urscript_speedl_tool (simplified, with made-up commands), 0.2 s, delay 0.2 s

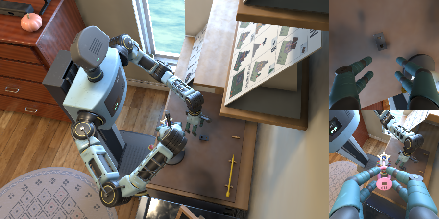R -67 1073 521, -12 81 58, 98 0 20, 10, tips 18 -15 129, 19 11 128, -19 23 131, -19 -23 131. L 46 1408 688, 1 98 -18, -50 -15 -85, 50, tips 19 33 131, 19 -33 131, -19 -32 131, -19 33 131. Base. Camera 2257, -7 87 50, 100 8 0

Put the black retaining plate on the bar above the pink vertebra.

right: speedl(in_tool([-0.002, -0.001, -0.001, 0.00, 0.00, 0.00]), a=5)
right: rq_move(234)
right: set_thumb([0.000, 0.000, 0.000])
right: set_index([0.000, 0.000, 0.000])
right: set_middle([0.000, 0.000, 0.000])
right: set_ring([0.000, 0.000, 0.000])
left: speedl(in_tool([0.061, 0.012, 0.005, 0.20, -0.09, -0.34]), a=5)
left: rq_move(141)
left: set_thumb([0.000, 0.000, 0.000])
left: set_index([0.000, 0.000, 0.000])
left: set_middle([0.000, 0.000, 0.000])
left: set_ring([0.000, 0.000, 0.000])
set_base([0.000, 0.000, 0.00])
